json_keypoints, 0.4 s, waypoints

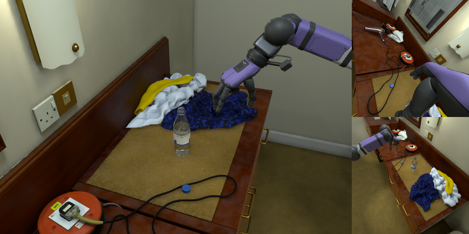R 467 -127 334, 2 -1 -100, 100 1 2, 91, tips 15 -6 122, 23 100 120, 6 101 123, -9 32 79, -19 33 73. Base. Camera 798 565 823, -18 -80 -57, -97 24 -3
{"arm": {"points": [465.3, -126.6, 454.4, 411.7, -128.0, 333.5, 522.7, -126.7, 335.3], "thumb": [15.0, -5.6, 122.2], "index": [23.4, 100.2, 120.2], "middle": [6.1, 100.8, 123.0], "ring": [-8.8, 31.9, 79.1], "little": [-19.0, 33.0, 72.5]}, "base": [0.0, 0.0, 0.000]}

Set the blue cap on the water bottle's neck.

{"arm": {"points": [484.7, -129.0, 414.7, 472.1, -138.8, 289.9, 546.4, -133.3, 305.1], "thumb": [15.1, 12.8, 122.1], "index": [23.3, 83.6, 123.0], "middle": [6.0, 81.2, 123.0], "ring": [-8.8, 31.7, 77.9], "little": [-17.6, 32.7, 70.9]}, "base": [0.1, 0.0, 0.000]}
